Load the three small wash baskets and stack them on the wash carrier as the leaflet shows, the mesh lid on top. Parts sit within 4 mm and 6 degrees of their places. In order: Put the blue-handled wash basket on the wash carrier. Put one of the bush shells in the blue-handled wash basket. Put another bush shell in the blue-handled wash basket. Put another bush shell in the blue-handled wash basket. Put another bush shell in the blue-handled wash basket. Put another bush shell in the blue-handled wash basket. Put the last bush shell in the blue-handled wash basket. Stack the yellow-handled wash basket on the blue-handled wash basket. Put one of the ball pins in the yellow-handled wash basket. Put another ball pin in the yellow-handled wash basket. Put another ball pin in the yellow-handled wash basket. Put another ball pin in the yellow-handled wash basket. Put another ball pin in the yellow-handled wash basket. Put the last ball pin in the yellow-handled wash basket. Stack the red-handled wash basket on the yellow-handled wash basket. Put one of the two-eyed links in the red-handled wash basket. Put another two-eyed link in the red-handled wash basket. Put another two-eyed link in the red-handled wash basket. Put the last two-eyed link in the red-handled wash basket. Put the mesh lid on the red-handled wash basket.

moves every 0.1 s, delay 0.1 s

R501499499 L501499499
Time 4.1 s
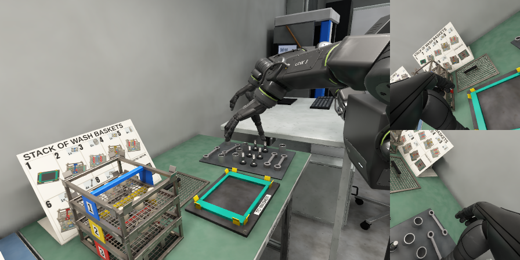C518 R555560506500600500405500531080t513490603i518589604m503590605r489590602l476588586e650509518 L536558408500600500595500469081t513510603i518411604m503410605r489410602l476412586e575508326

R501498499 L501498499
R501494499e499495500 L501494499e499495501
R501488499e499489500 L501488499e499489501
R501481499e499481500 L501482499e499481501
R501475499e499476500 L501476499e499476501
R501470499e499472499 L501470499e500473501
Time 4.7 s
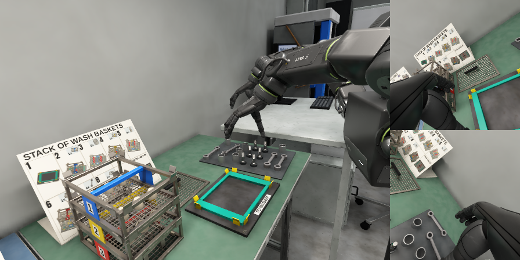C518 R555556506500600500405500531080t513490603i518589604m503590605r489590602l476588586e650504518 L536554408500600500595500469081t513510603i518411604m503410605r489410602l476412586e575502326

R501466500e499471499 L501466499e500472501
R501468500e499472499 L501468500e500472501
R501470500e499473500 L501471500e500473501
R501472499e499474500 L501473500e500474501
R501474499e499474500 L501474499e499475500
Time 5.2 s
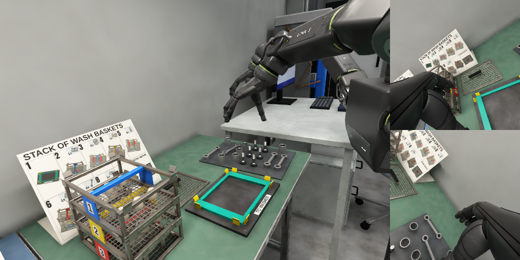C518 R555544506500600500405500531080t513490603i518589604m503590605r489590602l476588586e650494518 L536542408500600500595500469081t513510603i518411604m503410605r489410602l476412586e575493326

R501473499e499474500 L501473499e499474500
R501474499e499473500 L501474499e499474500
R501473499e499473500 L501473499e500473501
R501474499e499473500 L501474499e499474501
R501473499e499473500 L501473499e499473501
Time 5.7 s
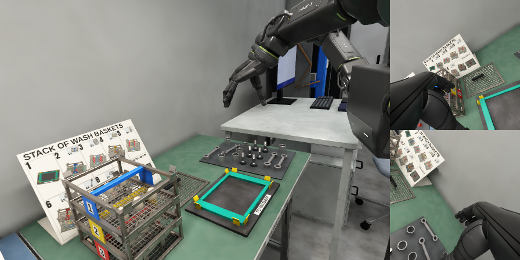C518 R555532506500600500405500531080t513490603i518589604m503590605r489590602l476588586e650481518 L536530408500600500595500469081t513510603i518411604m503410605r489410602l476412586e575480326

R501473499e499473500 L501473499e499473501
R501472499e499473500 L501472499e499473501
R501472500e499473500 L501472499e500473501
R501472500e499473500 L501473499e499474501
R502473500e499473500 L501473499e499474501
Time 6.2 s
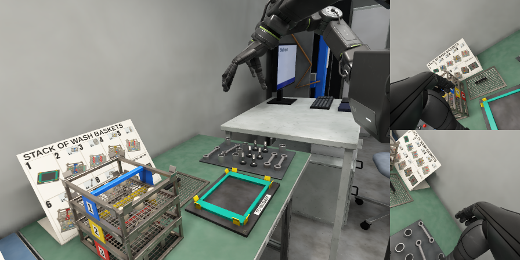C518 R555520506500600500405500531080t513490603i518589604m503590605r489590602l476588586e650470518 L536519408500600500595500469081t513510603i518411604m503410605r489410602l476412586e575469326

R502473499e499473500 L502473499e499474501
R501473499e499473500 L502472499e499473501
R501474499e498473500 L502474499e499473501
R501477499e498474501 L501478499e498474501
R501483499e498479501 L501484500e498479501
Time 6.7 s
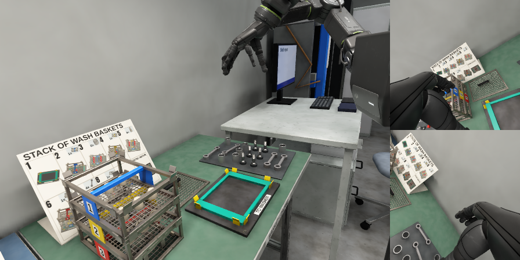C518 R555510506500600500405500531080t513490603i518589604m503590605r489590602l476588586e650458518 L536508408500600500595500469081t513510603i518411604m503410605r489410602l476412586e575457326

hold
R501496499
L501498499
hold
hold
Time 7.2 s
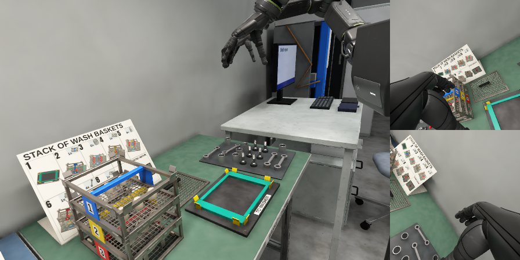C518 R555507506500600500405500531080t513490603i518589604m503590605r489590602l476588586e650455518 L536505408500600500595500469081t513510603i518411604m503410605r489410602l476412586e574454326

hold
L501499499
hold
R502498503500501501500
R505496509501503501500
R510494517501505503500e512501502
R515492526501507504500e519502502
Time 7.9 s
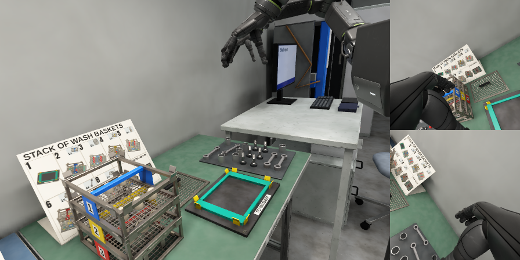C518 R555506507499600500405499533080t513490603i518589604m503590605r489590602l476588586e651456519 L536505408500600500595500469081t513510603i518411604m503410605r489410602l476412586e575454326

R520491535501510505500e525504503
R525490543501512506500e530508504
R530491548500514507500e535512505
R534494552499515507500e538517505
R537499552498516508500e540522506
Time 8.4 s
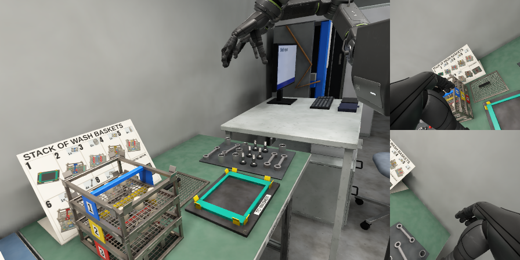C518 R565502526490599501413491549080t513490603i518589604m503590605r489590602l476588586e666460521 L536505408500600500595500469081t513510603i518411604m503410605r489410602l476412586e574454326

R539505551496516508500e540528507
R538511547495515509500
R535519541493513509500e534540509
R528526532492511508500e528544510
R518532522492508508500e519549512
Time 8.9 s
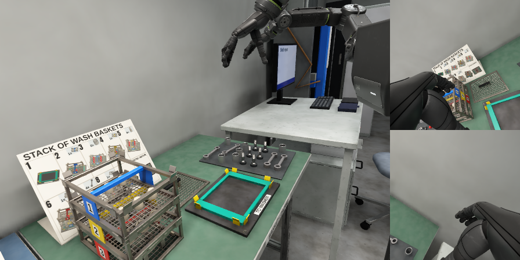C518 R579507546476597495427485566080t513490603i518589604m503590605r489590602l476588586e682475525 L536505408500600500595500469081t513510603i518411604m503410605r489410602l476412586e574454326

R506536512492505507500e510552514
R494538501492502507500e498554516
R482536490493498506500e490551516
R471532479495495505500e479546517
R462525470497492504500e471537516
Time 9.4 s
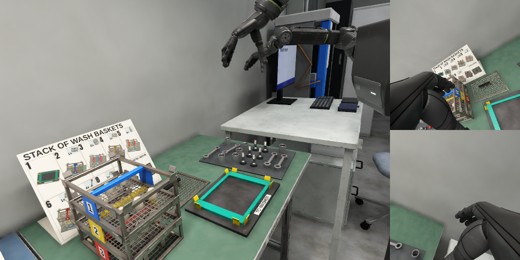C518 R576523547467593484429486569080t513490603i518589604m503590605r489590602l476588586e682496531 L536505408500600500595500469081t513510603i518411604m503410605r489410602l476412586e574454326

R457518463500489504500e464528514
R455510459503488503500e460521513
R456504457506487503500e459511511 Le500498501
R459497458509487502500e458501508 Le500499501
R462492459512487502500e460491506
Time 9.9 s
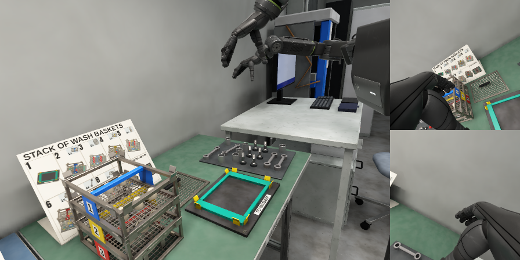C518 R558528531466592482420481557080t513490603i518589604m503590605r489590602l476588586e666504536 L536505408500600500595500469081t513510603i518411604m503410605r489410602l476412586e575454326

R465487461514488502500e461483504 Le500498501
R472486467515490501500e466479501
R478485473515492501500e471477499
R483485479515493501500e478476498
R487485484514495501500e482475497
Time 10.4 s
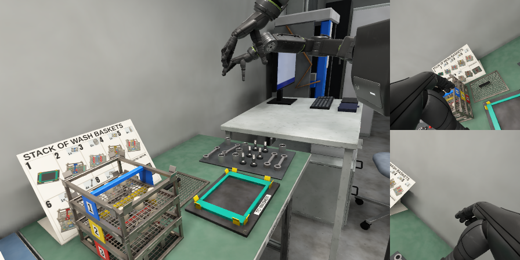C518 R547523519466594495413471540080t513490603i518589604m503590605r489590602l476588586e654498537 L536505408500600500595500469081t513510603i518411604m503410605r489410602l476412586e575454326

R490486488513496501500e485476496
R493488492511497501500e490478496
R496490494509498501500e492483496
R498492496507499500500e494487497
R499494498e496492498
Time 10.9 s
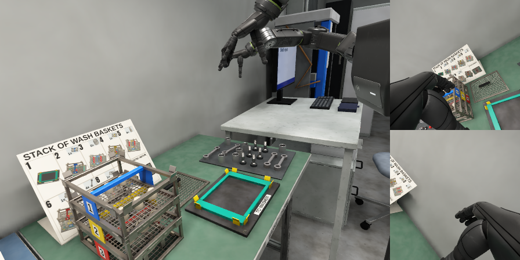C518 R543518515464593509412463530080t513490603i518589604m503590605r489590602l476588586e649489535 L536505408500600500595500469081t513510603i518411604m503410605r489410602l476412586e575454326

R500497499e498495499
R501498499501500500500
hold
hold
hold
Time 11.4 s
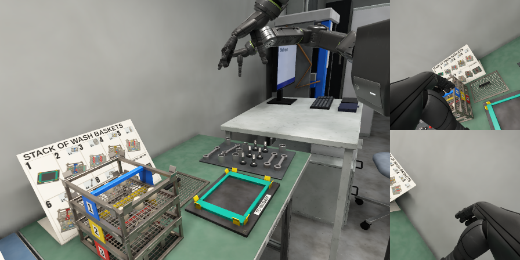C518 R542517515465593512412463529080t513490603i518589604m503590605r489590602l476588586e648487534 L536505408500600500595500469081t513510603i518411604m503410605r489410602l476412586e575454326

hold
hold
R502499498
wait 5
Li501500500r500507501l500501501
Lm501500500r500532497l501517506
Li502500500m502500500r501553476l505544499
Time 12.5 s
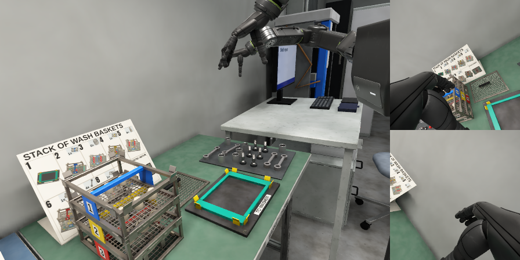C518 R543517515465593512412463529080t513490603i518589604m503590605r489590602l476588586e648487534 L536505408500600500595500469081t513510603i518411604m503410605r489411602l476412586e575454326

Lr502547460l506553476
Lr502525458l504537460
Lr501505475l501513466
Lr500500493l500499485
Lr500500497l501499496
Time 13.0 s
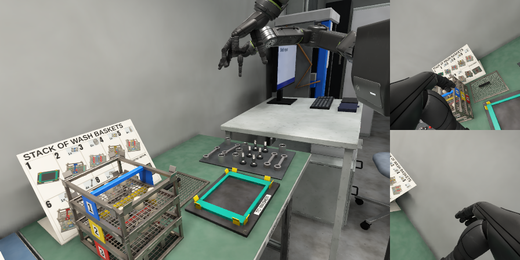C518 R543517515465593512412463529080t513490603i518589604m503590605r489590602l476588586e648487534 L536505408500600500595500469081t513511603i520411604m505410605r492466558l482468553e575454326

L497503495t500495501i500508501m500506500r500500498l501500498
L491509488t500489501i500514501m500511500
L482517479500499500500t500489501i500514501m500512500
L474524470499499499500t500487500i500511500m500512500
L468530463499498499500t500488500i500511500m500512500e488535475
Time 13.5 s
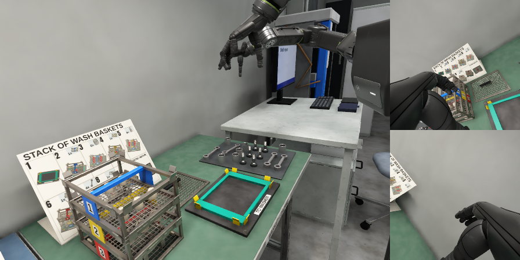C518 R543517515465593512412463529080t513490603i518589604m503590605r489590602l476588586e648487534 L533507405500600500595500469067t513501605i520424606m505420605r492466556l482467550e574456323

R500499498 L464533459498498499500t500488500i500511500m500512500e489538474
L462535458498497499500t500487500i500511500m500512500e491539475
L462536458498497499500t500490500i500505500m500505500e493539478
L463536458498497499500t500497500i500504500m500505500e494538480
L463536458498497499500t500497500m500503500e495539482
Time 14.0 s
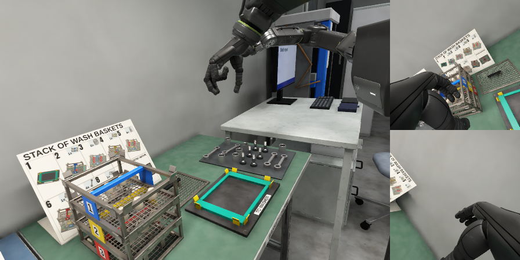C518 R542517515465593512412463529080t513490603i518589604m503590605r489590602l476588586e648487534 L519521389503600498596497472033t513484605i520439606m505437605r492467556l482467550e571471313

L462535457498497499500t501491498i500507498m500506498r500500499l500500499e496534486
L461535457498497500500t500499500i500501500m500502500e496534489
L461535457498497500500t499500500i500499500
L462535458498497500500t499503501
L462535458498498499500
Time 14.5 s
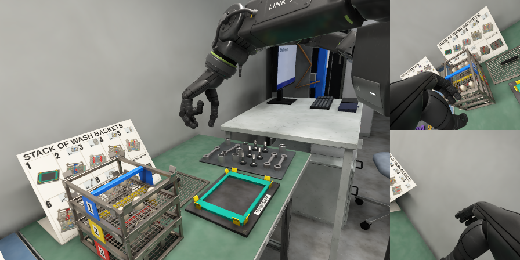C518 R542517515465593512412463529080t513490603i518589604m503590605r489590602l476588586e648487534 L503536371505600496597494476026t513480604i520442605m505441605r492467555l482467550e569486306

L462535458498498499500r500500501l500500501
L462534459498498500500e492517504
L464532462498498500500
L469527467
L476522473499498501500
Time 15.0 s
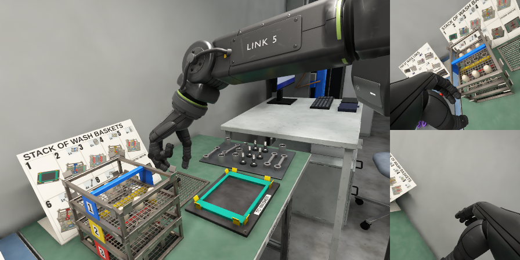C518 R542517514465593512412463529080t513490603i518589604m503590605r489590602l476588586e648487534 L485552352508599493597491480028t512481605i520441605m505440605r492467556l482467550e566494307

L484514482
L491506491
hold
L500499500
L501499501500500500500
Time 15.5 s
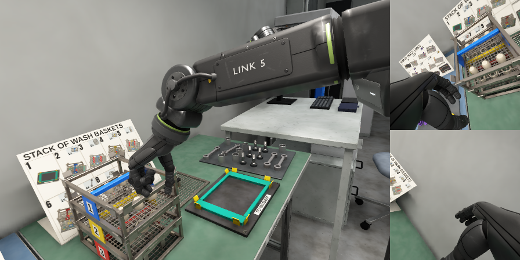C518 R542517514465593512412463529080t513490603i518589604m503590605r489590602l476588586e648487534 L480557345507599493598492481028t512481605i520441605m505440605r492467556l482467550e565496309

hold
L501499500
hold
B500501499
B503506490
B507515474
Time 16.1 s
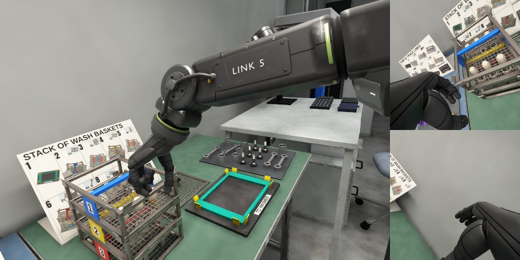C518 R542517515465593512412463529080t513490603i518589604m503590605r489590602l476588586e648487534 L480557346507599493598491481028t512481605i520441605m505440605r492467556l482467550e564496309

B513526456
B517534443
B520539434
B520540432
B519538436
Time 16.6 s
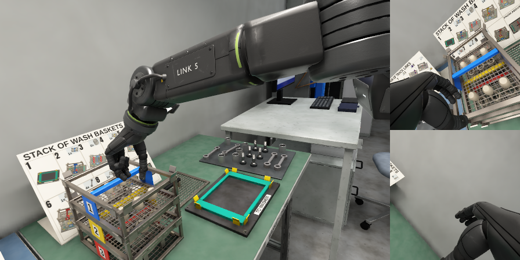C518 R551517521468593518418463545080t513490603i518589604m503590605r489590602l476588586e660487520 L459557367506599492593491463028t512481605i520441605m505440605r492467556l482467550e532496316

B516532446
B512523460
B506512479
hold
hold
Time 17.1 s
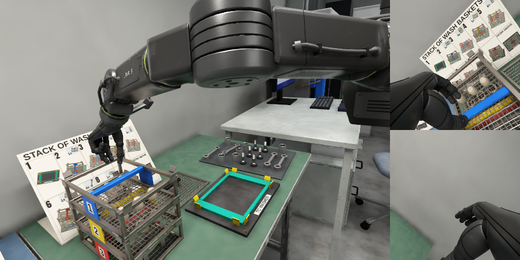C518 R559517525471593523426463556080t513490603i518589604m503590605r489590602l476588586e667487510 L445557386505599491586491450028t512481605i520440605m505440605r492467556l482467550e514496323

hold
hold
hold
hold
hold
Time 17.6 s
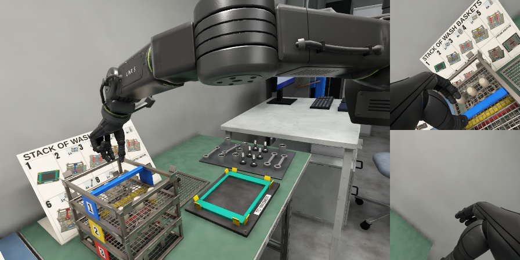C518 R560517525470593522426463556080t513490603i518589604m503590605r489590602l476588586e666487510 L446557386505599491587491451028t512481605i520441605m505440605r492467556l482467550e514496324

hold
L503509500
L502520500
L501532500
L501535500
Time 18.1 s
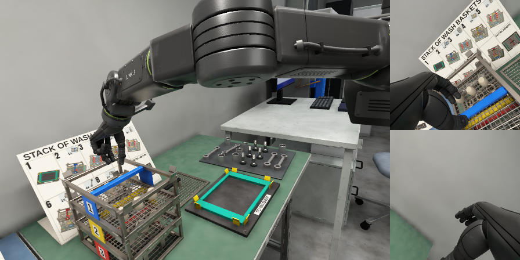C518 R560517525470593522426463556080t513490603i518589604m503590605r489590602l476588586e666487510 L446560386505599491587491451028t512481605i520441605m505440605r492467556l482467550e514497324

L501535500
L502532499
L502529499
L502525499
L501516500
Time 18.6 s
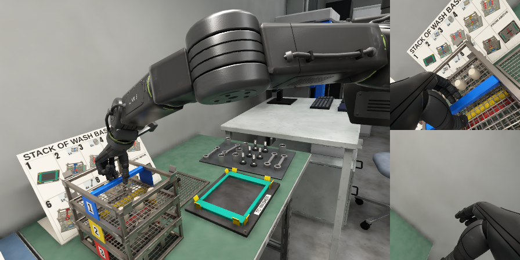C518 R560517525470593522426463556080t513490603i518589604m503590605r489590602l476588586e666487510 L446575386505599491586491451028t512481605i520441605m505440605r492467556l482467550e513503327

L501508500
hold
hold
Lt500496500i500503500m500503500
Lt500494500i500505500m500505500
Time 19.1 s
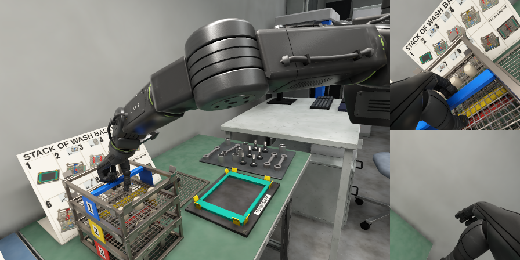C518 R560517525470593522426463556080t513490603i518589604m503590605r489590602l476588586e666487510 L446578386504599491587492451027t512480605i520441605m505441605r492467556l482467550e512503327

Lt500494500i500505500m500505500
Lt500495500i500505500m500505500
Lt500495500i500505500m500505500
Lt500495500i500505500m500505500
Lt500495500i500505500m500505500
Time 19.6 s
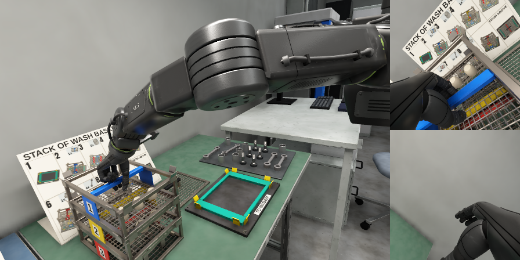C518 R560517525470593522426463556080t513490603i518589604m503590605r489590602l476588586e666487510 L446578386504599491587492451011t513472605i520449605m505449605r492467556l482467550e512503327

Lt500495500i500505500m500505500
Lt500495500i500505500m500505500
Lt500494500i500506500m500506500
Lt500495498i500503499m500503499
Lt502481492i498509496m499508495r500499498l500500498
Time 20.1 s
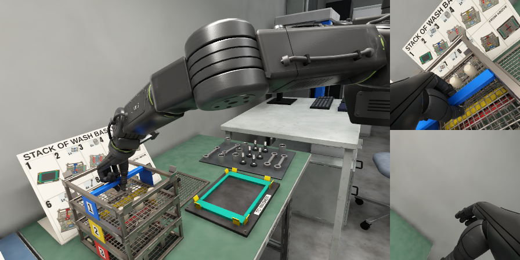C518 R560517525470593522426463556080t513490603i518589604m503590605r489590602l476588586e666487510 L446578386504599491587492451000t512466605i520455606m505456605r492467556l482467550e512503327

Lt505467480i495517491m499514490r500500497
Lt507460470i495520488m498518487l501500498
L501498500r500500498l501500498
L501487500t507463472m499512492r500500498e500492501
L501474500m499511492r500500498l501500498
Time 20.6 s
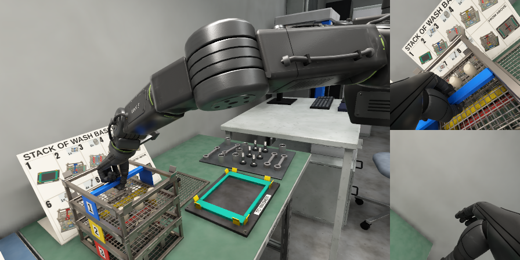C518 R560517525470593522426463556080t513490603i518589604m503590605r489590602l476588586e666487510 L446578385504599490586491450000t513461603i519458604m505463601r492465553l483467548e512503327

L502459501500501500500i495519489r500500498l500500498
L506451502500504500500t506465473i495520488m499512491r500500498
L514450507500508500500t506466475i495521488m499513491r500500498l500500498
L523455513500511499500r500500498
L533464522499516498500
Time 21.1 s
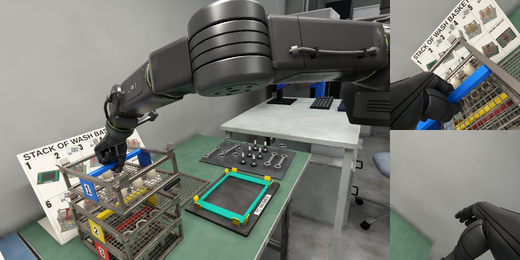C518 R560517525470593523426463556080t513490603i518589604m503590605r489590602l476588586e666487510 L449562387504599490583491444000t513460602i520457604m504462601r492465550l482467545e515498323

L542473529499520498500r500499498l500499499
L548482533499523497500e499492504
L550488534499524497500e499492505
L549492534499525497500m499513491r500499498l500499499e497494509
L548495533500525498500e496497511
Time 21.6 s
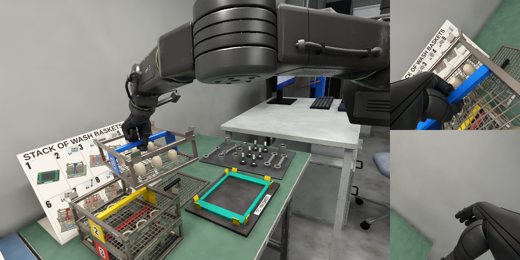C518 R559517525471593522426463556080t513490603i518589604m503590605r489590602l476588586e666487510 L465556399504599487564487424000t513460602i519457604m504462601r492464548l482466544e515495322

L547497531501525498500e496498511
L546500528501525498500e496499511
L546500526501525498500e496500511
L546501524501525498500t505467476l500499500e496500511
L547502522502525499500e496502511
